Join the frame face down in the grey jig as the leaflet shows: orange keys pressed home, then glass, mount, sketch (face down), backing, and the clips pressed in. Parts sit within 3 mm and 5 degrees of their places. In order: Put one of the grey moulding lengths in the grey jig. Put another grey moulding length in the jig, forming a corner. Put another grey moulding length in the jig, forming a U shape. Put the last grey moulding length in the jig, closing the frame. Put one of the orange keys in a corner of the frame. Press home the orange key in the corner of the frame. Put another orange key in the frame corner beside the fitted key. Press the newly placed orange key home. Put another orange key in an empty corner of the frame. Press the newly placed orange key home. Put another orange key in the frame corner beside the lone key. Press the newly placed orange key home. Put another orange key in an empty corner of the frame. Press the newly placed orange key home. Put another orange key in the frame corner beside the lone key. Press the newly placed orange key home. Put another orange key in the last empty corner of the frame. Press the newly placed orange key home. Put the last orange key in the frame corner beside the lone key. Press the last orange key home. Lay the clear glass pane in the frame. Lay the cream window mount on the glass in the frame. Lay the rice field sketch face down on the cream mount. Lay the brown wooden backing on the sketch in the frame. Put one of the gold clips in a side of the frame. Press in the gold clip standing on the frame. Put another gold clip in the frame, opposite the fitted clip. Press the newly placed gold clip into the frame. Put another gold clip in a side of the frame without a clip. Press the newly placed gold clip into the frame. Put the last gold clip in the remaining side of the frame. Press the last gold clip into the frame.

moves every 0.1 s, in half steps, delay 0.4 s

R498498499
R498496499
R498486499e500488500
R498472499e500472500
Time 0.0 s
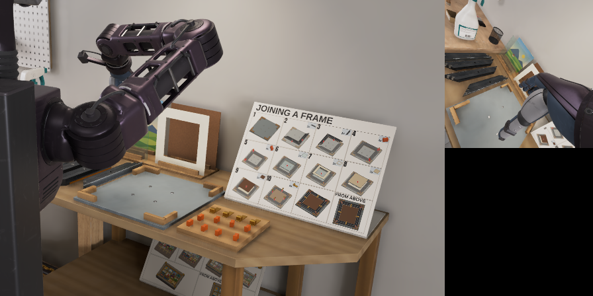C517 R438579592500600500511500599080t513490603i518589604m503590605r489590602l476588586e490530527

R497458497e500458500
R497448497e500452500
R498440499e499448498
R498444499e499450498
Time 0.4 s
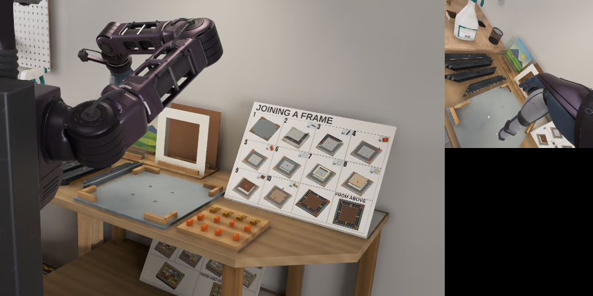C517 R438577592500600500511500599080t513490603i518589604m503590605r489590602l476588586e490529527

R498450499e500454500
R497454497e502456499
R498454499e502454499
R498454499e500454500
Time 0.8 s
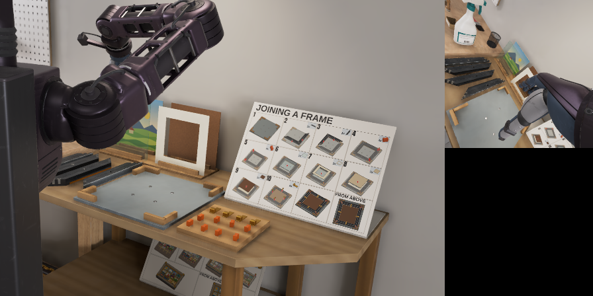C517 R438567592500600500511500599080t513490603i518589604m503590605r489590602l476588586e490520527

R498454499e500454500
R497454497e502456499
R497452497e502454499
R498454499e502454499
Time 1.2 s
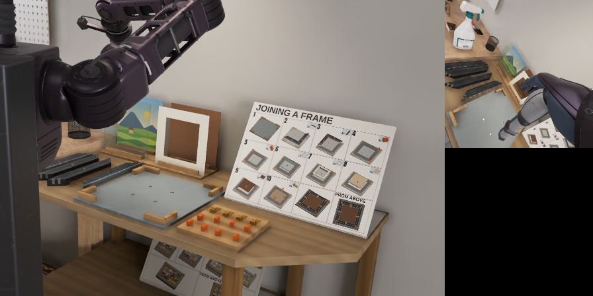C517 R438557592500600500511500599080t513490603i518589604m503590605r489590602l476588586e490511527

R498454499e500454500
R498454499e500454500
R498458499e502456499
R498468499e502460501
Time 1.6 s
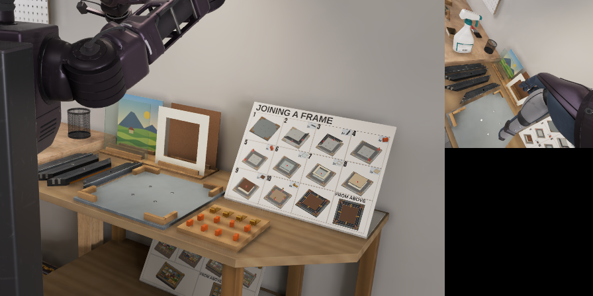C517 R438548592500600500511500599080t513490603i518589604m503590605r489590602l476588586e490502527

R497484497
hold
hold
hold
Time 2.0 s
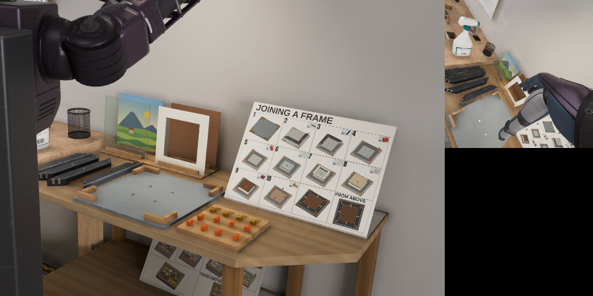C517 R438540592500600500511500599080t513490603i518589604m503590605r489590602l476588586e490493527

hold
hold
B503503499
B509509496
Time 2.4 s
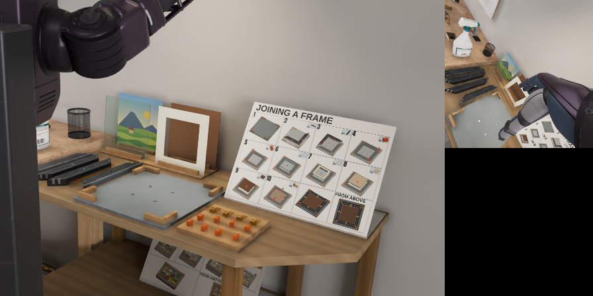C517 R438539592500600500511500599080t513490603i518589604m503590605r489590602l476588586e490490527

B517517492
B525526489
B532533486
B538538483
B542543481
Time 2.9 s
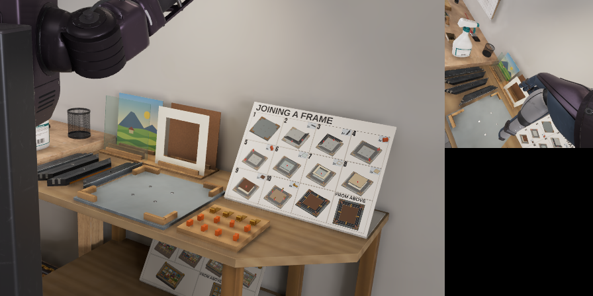C517 R438539593500600500511500599080t513490603i518589604m503590605r489590602l476588586e489490529

B545546480
B546547479
B547547479
B545545480
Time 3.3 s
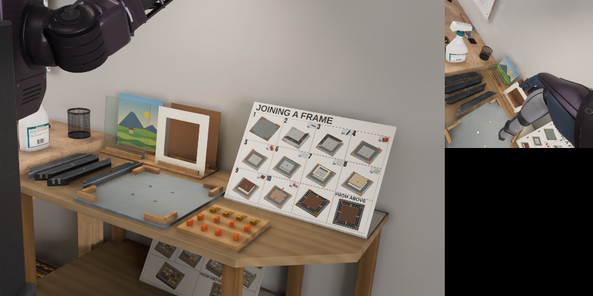C517 R430539606500600500515500599080t513490603i518589604m503590605r489590602l476588586e479490540

B542542482
B538538484
B531532486
B524525489
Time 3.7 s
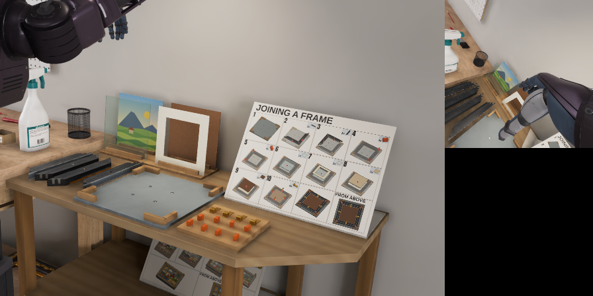C517 R422539627500600500521500598080t513490603i518589604m503590605r489590602l476588586e467490557

B517518492
B509509496
hold
hold
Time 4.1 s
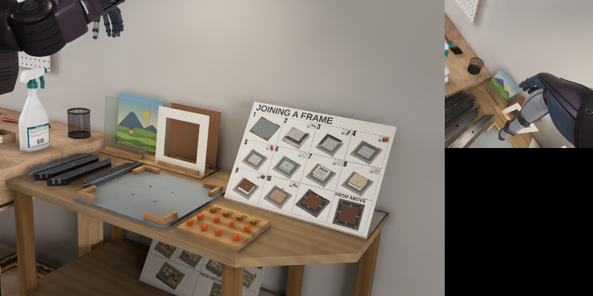C517 R416539645500600500526500597080t513490603i518589604m503590605r489590602l476588586e458490572

hold
hold
hold
hold
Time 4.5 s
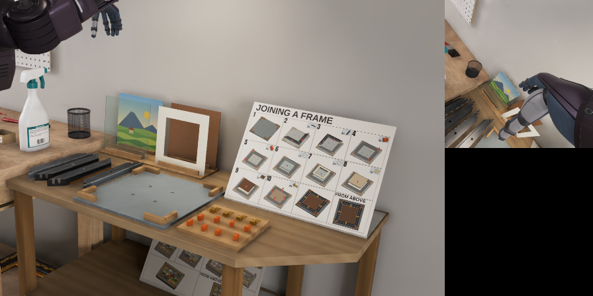C517 R414539650500600500527500596080t513490603i518589604m503590605r489590602l476588586e455490576

hold
hold
R479546500500480500500t500506501i500494501m500493500r500493500l500495503
R459596502500460500500t500512501i500488501m500488500r500488500l500491504
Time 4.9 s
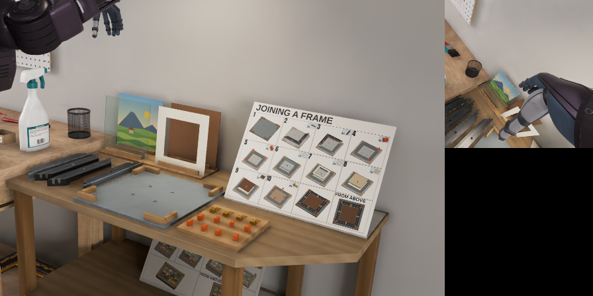C517 R415539649500600500527500596080t513490603i518589604m503590605r489590602l476588586e455490577

R447626503500450500500t500512501i500487501m500488500r500488500l501491504e507566531
R447626505500448500500t500512500i500489500m500488500r500488500l501492503e501566533
R447626503500448500500t500511500i500489500m500488500r500488500l500489502e499570532
R446626501500448500500t500505500i500499500m500499500r500495500l500494501e493576533
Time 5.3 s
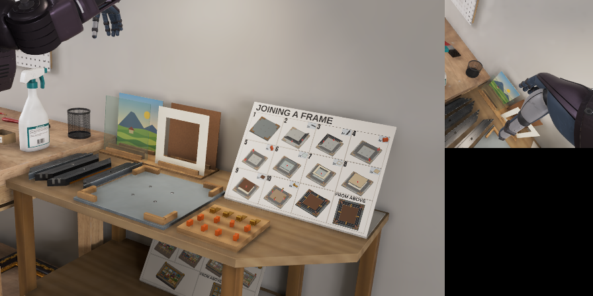C517 R414541649500600500524500597080t513491604i518587605m503588605r489588602l476587586e455491577

R446626501502448501500t501517498i500492499m500496499r500496500l500495500e487580533
R444626502502448501500t500503500i500498500m500498500r500498500l500498500e475578537
R447628503502448499500t501515498i500491499m500493499
R447626503500448500500t500495500i500501500m500497500
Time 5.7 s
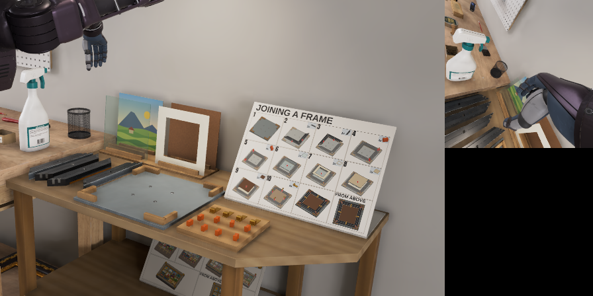C517 R404566651500600499489501599052t513507605i518571606m503572605r490572602l477574591e456504584

R447628503500446500500i500501500m500499500
R447626503502448501500t499492501
R447622505502448501500e445606518
R449618505502450499500e449640498
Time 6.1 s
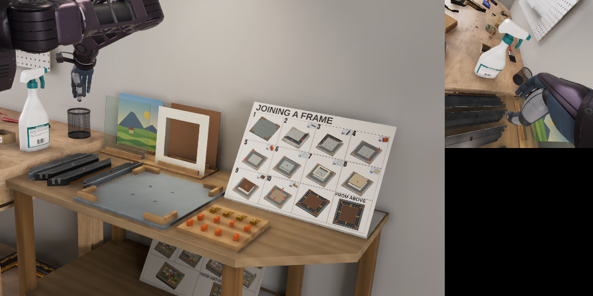C517 R394591651500600500456500590037t513517604i518565605m503568605r490568602l477569592e451519591

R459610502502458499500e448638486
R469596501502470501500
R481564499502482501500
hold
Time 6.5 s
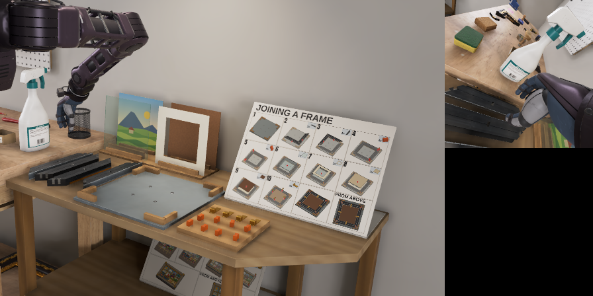C517 R384616652500600499427500569042t513512604i518566605m503566605r490567602l477569592e441535597

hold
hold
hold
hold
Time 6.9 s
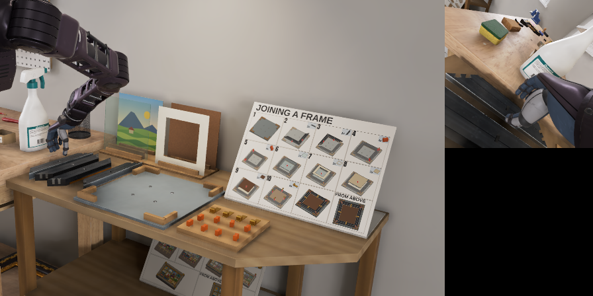C517 R378634653500600500414500551042t512512605i518566605m503566605r490567602l477569592e431558594

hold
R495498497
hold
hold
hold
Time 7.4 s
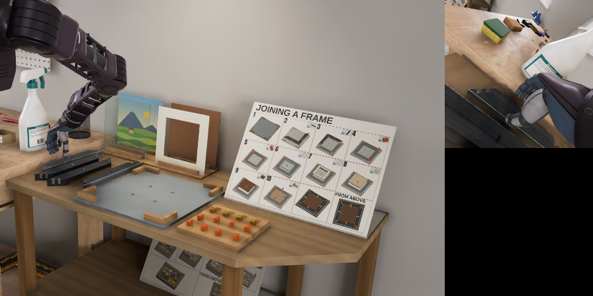C517 R378635653500600500414500550042t512512605i518566605m503566605r490567602l477569592e430559594

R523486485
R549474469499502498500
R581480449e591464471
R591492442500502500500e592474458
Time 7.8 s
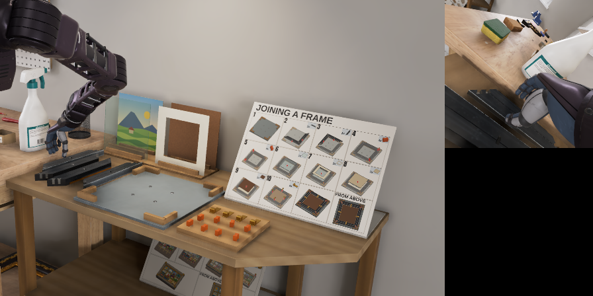C517 R378635652500600500414500550042t512512605i518566605m503566605r490567602l477569592e430559594

R566500455
R527500479
hold
hold
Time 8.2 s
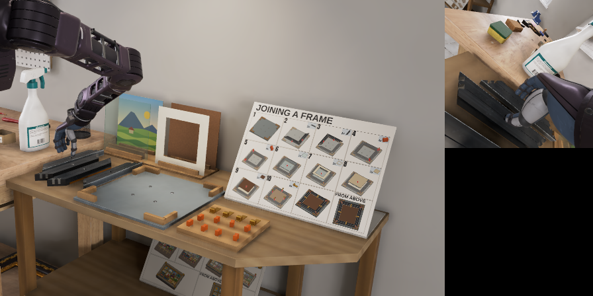C517 R388632646501600501414500551042t512512605i518566605m503566605r490567602l477569592e441554592

R498500499
hold
hold
R499500496
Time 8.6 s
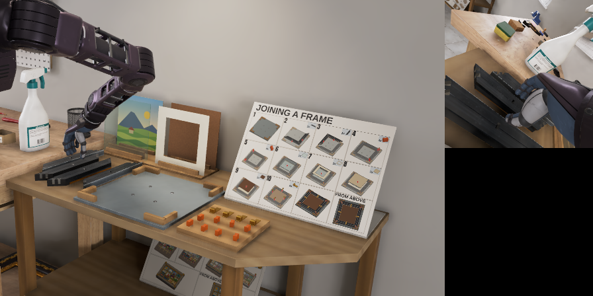C517 R394632642500600501414500551042t512512605i518566605m503566605r490567602l477569592e449552587

R499500498
R499500498
hold
hold
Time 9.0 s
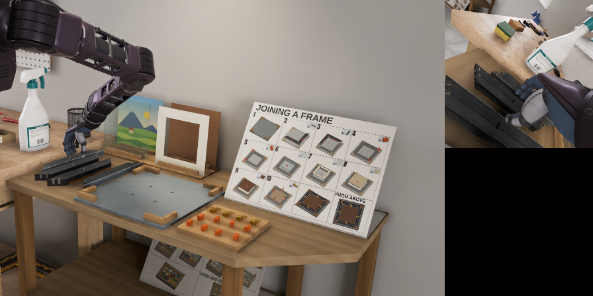C517 R395632642500600500414500551042t512512605i518566605m503566605r490567602l477569592e449552587

B503503500
B509510500
B515517501
B516518501
B510510500
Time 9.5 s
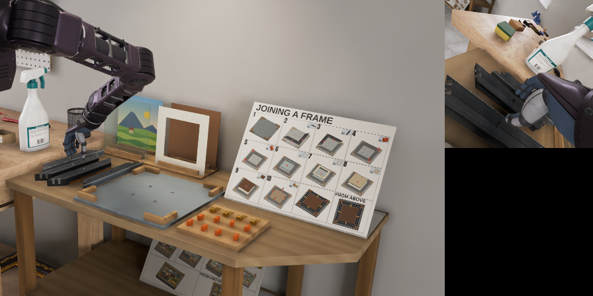C517 R395632642500600500414500551042t512512605i518566605m503566605r490567602l477569592e449553587

hold
hold
hold
hold
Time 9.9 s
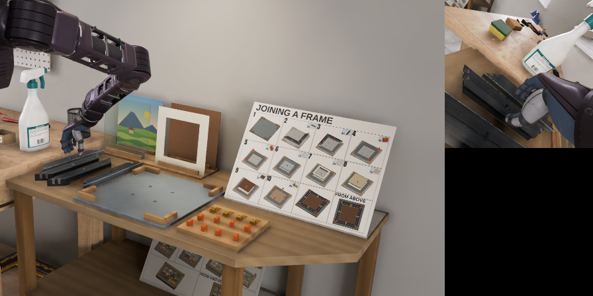C517 R390632649500600500414500551042t512512605i518566605m503566605r490567602l477569592e445552594

hold
hold
hold
hold
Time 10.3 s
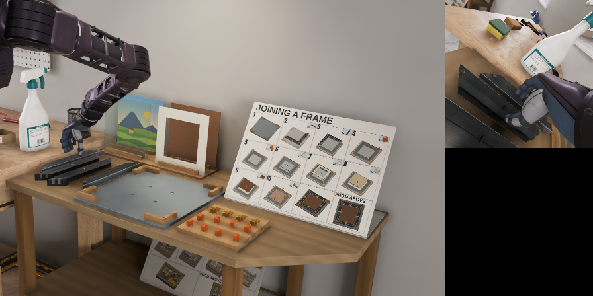C517 R391631649500600501414500551042t512512605i518566605m503566605r490567602l477569592e445552594

hold
hold
R478500540
R462502576
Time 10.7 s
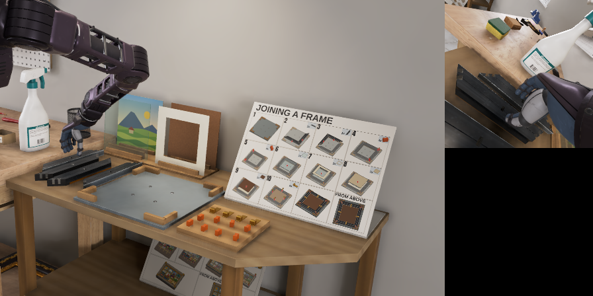C517 R390632650500600500414500551042t512512605i518566605m503566605r490567602l477569592e445553594

R460512576
R472522552
R487518525
hold
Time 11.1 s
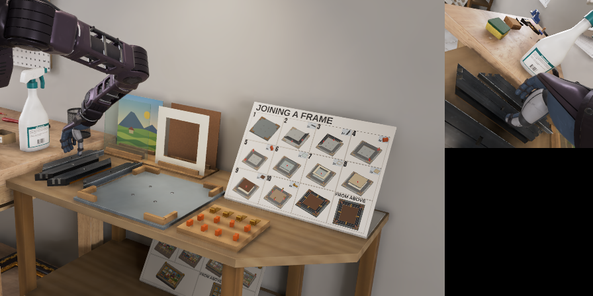C517 R390632652500600500414500551042t512512605i518566605m503566605r490567602l477569592e443553595

hold
R498498499500500500500
R498500501
hold
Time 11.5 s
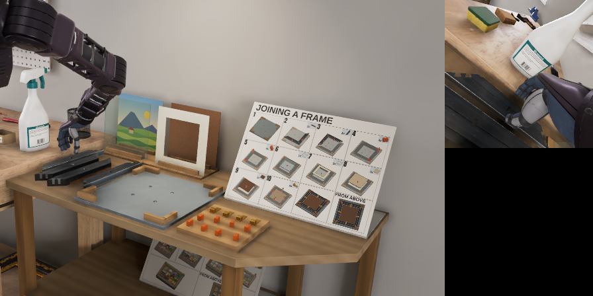C517 R384635663500600500414500551042t512512605i518566605m503566605r490567602l477569592e429560600

hold
hold
hold
R498498499
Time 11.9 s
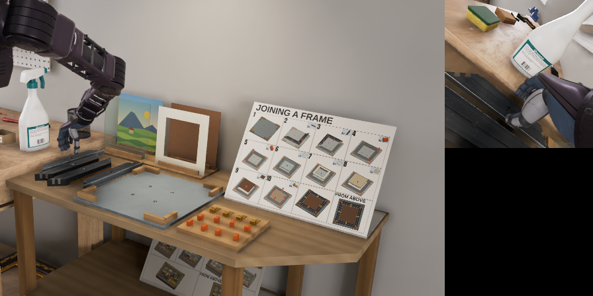C517 R384635663500600500414500551042t512512605i518566605m503566605r490567602l477569592e428560600

R496498499
hold
R496498499
hold
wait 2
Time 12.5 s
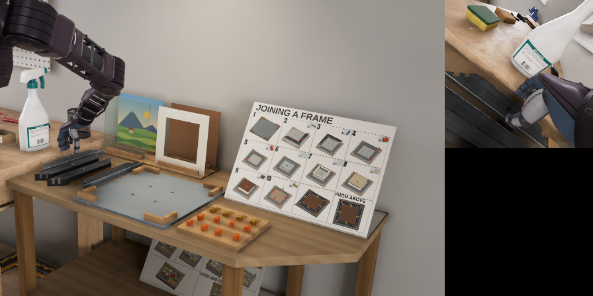C517 R384635663500600500414500551042t512512605i518566605m503566605r490567602l477569592e428560600

R500510500
R500522500
R499528498
R498526499
R499516498
hold
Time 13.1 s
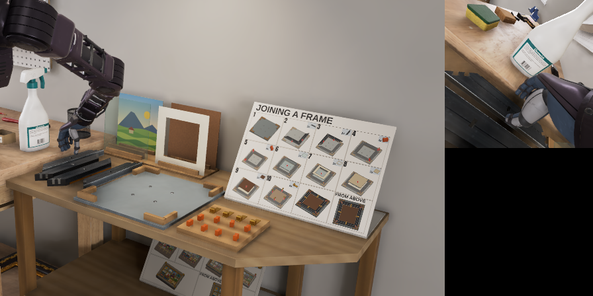C517 R384636664500600500414500551042t512512605i518566605m503566605r490567602l477569592e427561600

R498500499
hold
hold
R499504498t500511500i500489500m500489500r500489500l500489500
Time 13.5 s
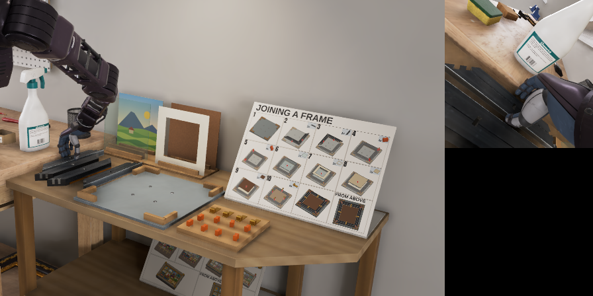C517 R384641664500600500414500551042t512512605i518566605m503566605r490567602l477569592e424565599

R499508498t500506499i500497500m500499500r500494500l500494500
Rt501515497i500493499m500497499r500495500l500496500
Rt502522494i500491497m500497498r500497499l500499500
Rt502522494i500489497m500495499l500498500
R498502499i499488497m500494499l500497500
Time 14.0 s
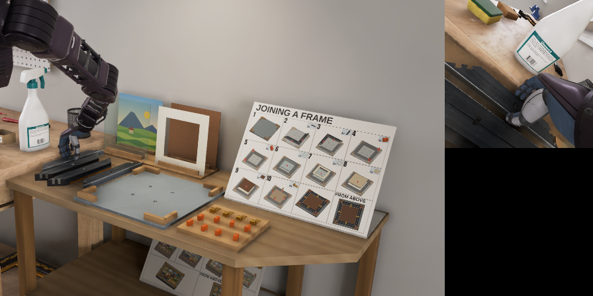C517 R384641664500600500414500551033t512516605i518562606m503562605r489562602l477563592e423565599

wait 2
Rt502521494
R498502499
hold
R498484499
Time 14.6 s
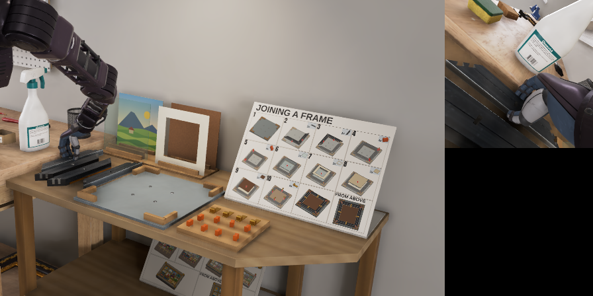C517 R384642663500600500414500551031t513518604i517562605m503562605r489561602l477559592e423565599

R498450499
R507430489499506498500e568438505
R523436466499518498500e589422497
R539462442500530500500e590420488
R544482431501534502500t500521495e581436478
R543494427499534502500e574468461
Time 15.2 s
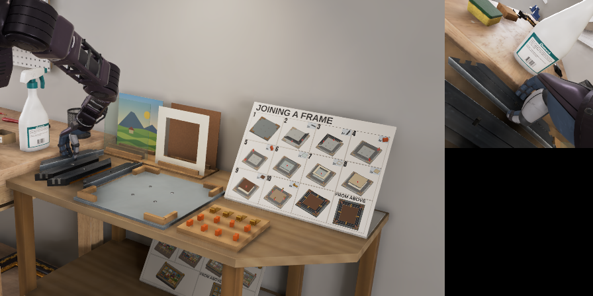C517 R384638664500600500414500551031t513518604i517562605m503562605r489561602l477559592e426563599

R541498421497536503500e580520426
R554500409498546501500e588554388
R570498398500554500500
R577496394502558499500
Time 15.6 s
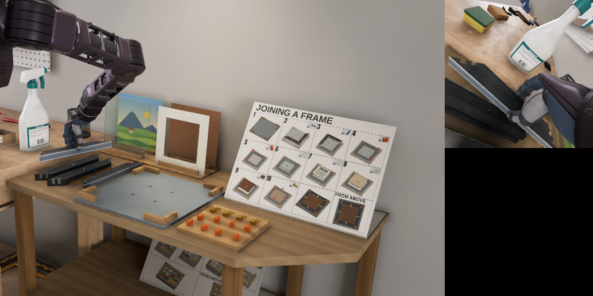C517 R391630655501600501424500565031t513518604i517562605m503562605r489561602l477559592e443548597

R576498392502558499500
R574500390499558498500t499521494
R574500390499558498500
R574500390500558500500
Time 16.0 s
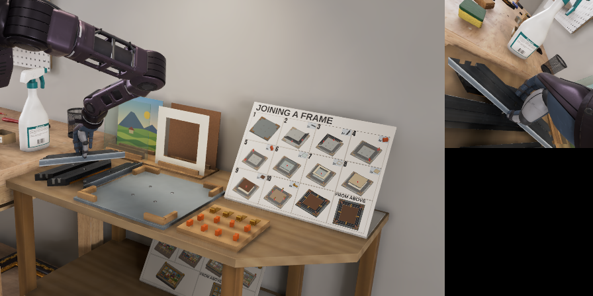C517 R402630637500600499446501584031t513518605i517562605m503562605r489561602l477559592e459555578

R575500388500558500500
R575502388500558500500e523462408
R573502389499558498500
R574502390500558500500
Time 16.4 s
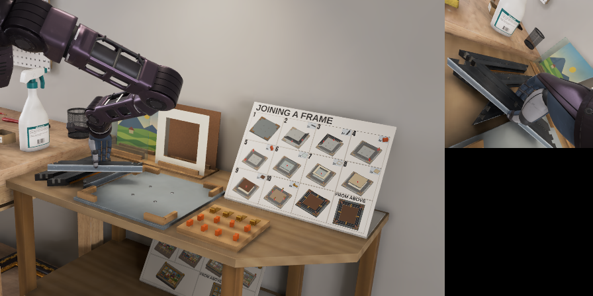C517 R417629616500600500482500598031t512518605i517562605m503562605r489561602l477559592e469559553

R568504399498554501500
R551514425498538501500
R529520456498524499500
R513516481
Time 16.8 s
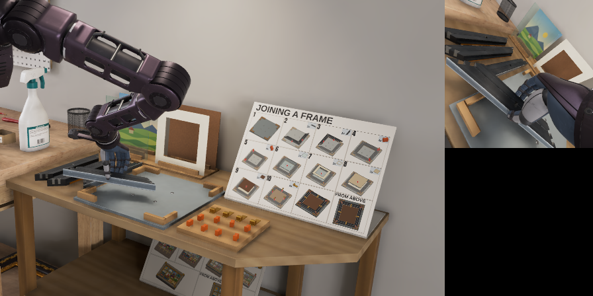C517 R433629594500600501522499598031t512518605i517562605m503562605r489561602l477559592e474553533

hold
hold
hold
hold
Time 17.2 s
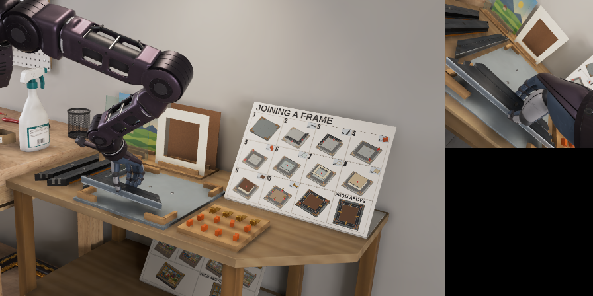C517 R444631579500600500548500588031t512518605i517562605m503562605r489561602l477559592e475547524

hold
R497500503
R497500505
hold
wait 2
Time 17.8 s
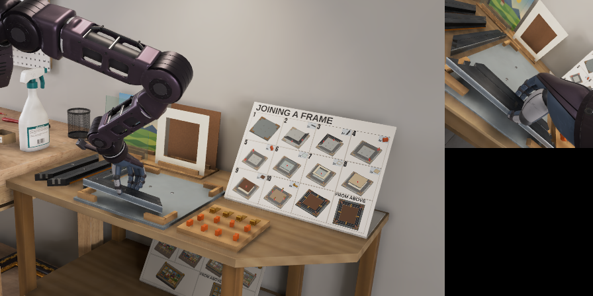C517 R444632578500600500549500587031t512518605i517562605m503562605r489561602l477559592e475547524

hold
R498500499498502494500
R498500499498502492500
R498504499
R498508501499500496500
R498510501
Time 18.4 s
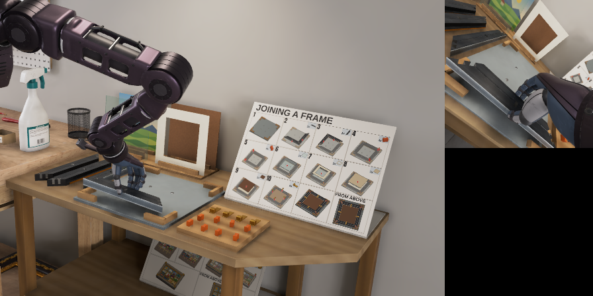C517 R444632578501600500549500587031t512518605i517562605m503562605r489561602l477559592e475547524

R499510502
R499510502
R499508502
R498508501
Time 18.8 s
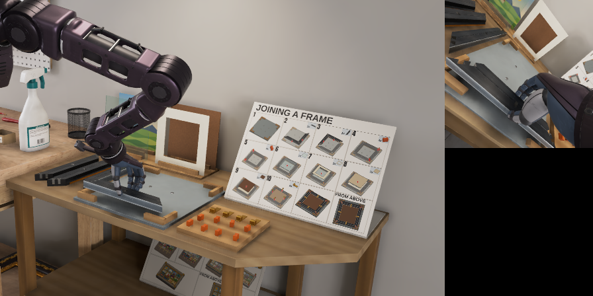C517 R444633578504600499550499587031t512518605i517562605m503562605r489561602l477559592e474549525

R498508501t501521494i501488498m501493498
R498510499
R498510499
R498510499
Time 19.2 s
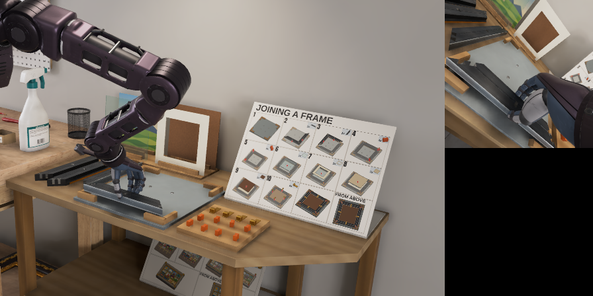C517 R444635578505600498550499587031t512518605i517562605m503562605r489561602l477559592e474551526

R498510499
R498512499
R496512499
R498500501
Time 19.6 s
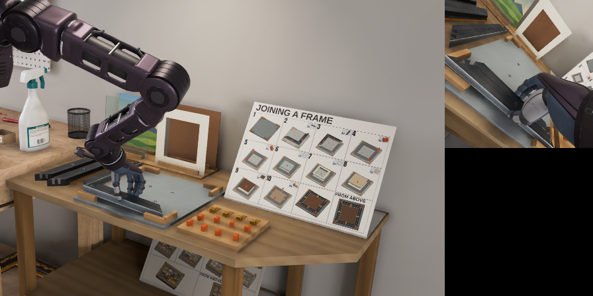C517 R444637578505600498550499587031t512518604i518562605m504562605r489560602l477559592e473552526

hold
R498500501t502519495i499486497m500491497
hold
hold
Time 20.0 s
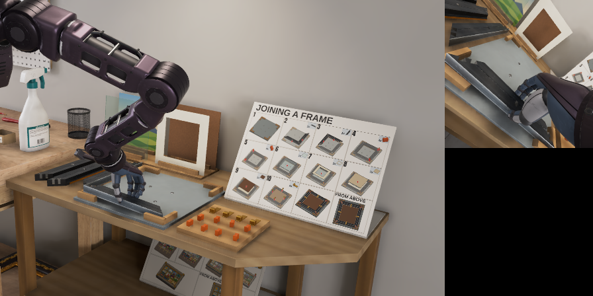C517 R444638578505600499550499586031t512519604i519563605m504563605r489560602l477559592e473553526

hold
R496500499
R495494497501502496500
R493486496502502491500
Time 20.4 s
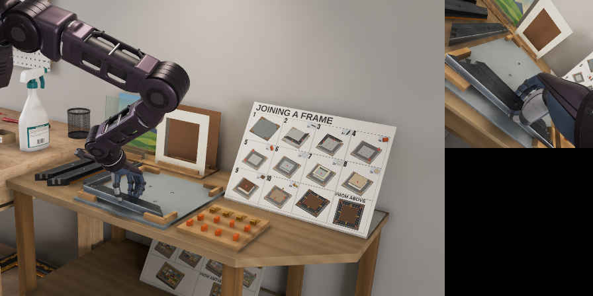C517 R444638578505600498550499587031t512519604i518563606m504563605r489560602l477559592e473553526

R493480498503502489500
R496480499502502491500
R498480499500502494500
R500480500
hold
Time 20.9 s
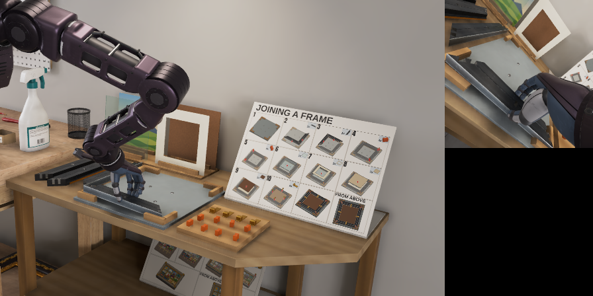C517 R444637578507600499551497586031t512519604i518563606m504563605r489560602l477559592e473553526

R499494502
hold
hold
hold
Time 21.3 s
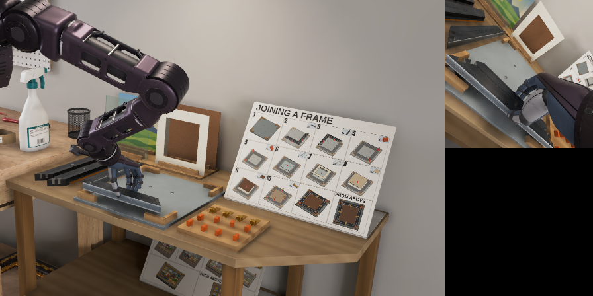C517 R444633577512599499551494586031t513519604i518562606m504563605r489560602l477559592e473553525

R501500502501500502500
R501498504501498504500
R503500503501496504500
R501504502
R500508500
R498510501
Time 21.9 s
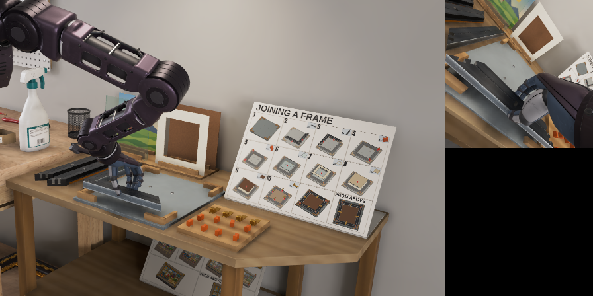C517 R444632577511599499551495586031t513519604i518562606m504563605r489560602l477559592e473552525

R498510501
R498510501
R498510501
R498508501
